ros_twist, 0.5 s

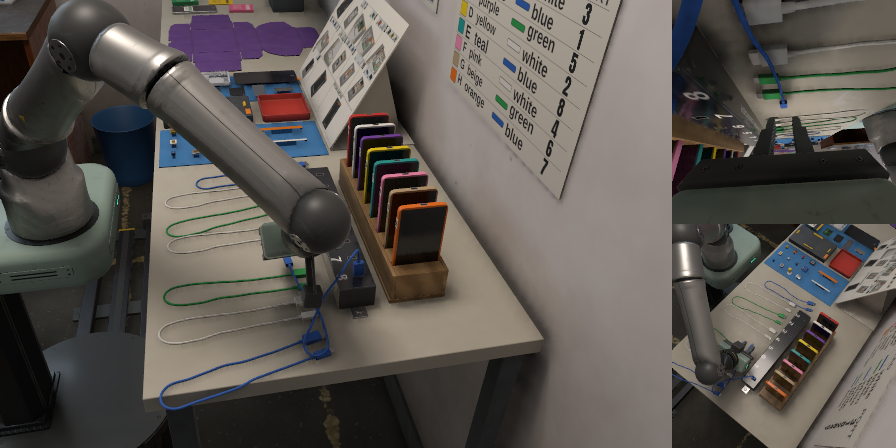R 450 -284 49, -4 70 -71, -100 -6 0, 23. Base. Camera 338 -1004 621, 20 79 -59, 97 -22 4

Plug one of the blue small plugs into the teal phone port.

twist: {linear: {x: 0.000, y: 0.010, z: -0.023}, angular: {x: 0.00, y: 0.00, z: -0.02}}
gripper: {position: 0.023}
cmd_vel: {linear: {x: 0.000, y: 0.000}, angular: {z: 0.000}}
